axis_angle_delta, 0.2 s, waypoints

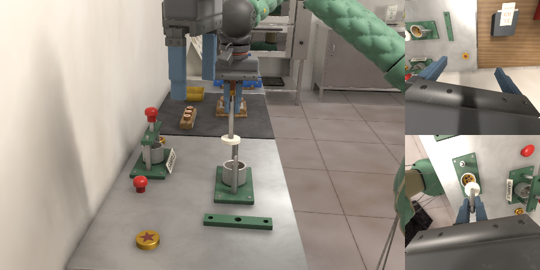R 595 180 208, 0 0 -100, 96 28 0, 13. L 565 499 351, 0 0 -100, 0 100 0, 110. Camera 360 1013 491, 32 -87 -38, -94 -35 1

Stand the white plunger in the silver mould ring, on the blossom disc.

right position: -1.4 0.9 -2.8; rotation: 0.66 0.75 -0.03 0.2; gripper: 0.0
left position: 0.0 0.0 0.0; rotation: 0.77 -0.62 0.13 0.1
